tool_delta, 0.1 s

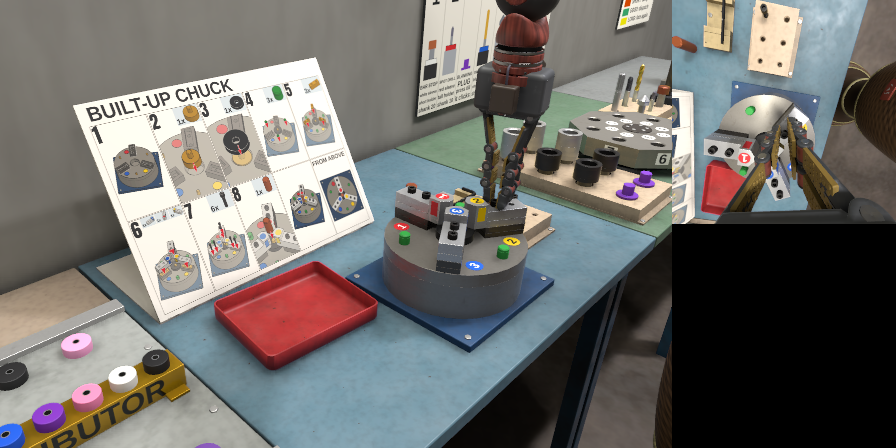R 241 355 776, 0 100 0, 84 0 -54, 11. Camera 507, 0 47 88, 100 -1 0

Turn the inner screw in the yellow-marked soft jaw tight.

R499504501500500561498
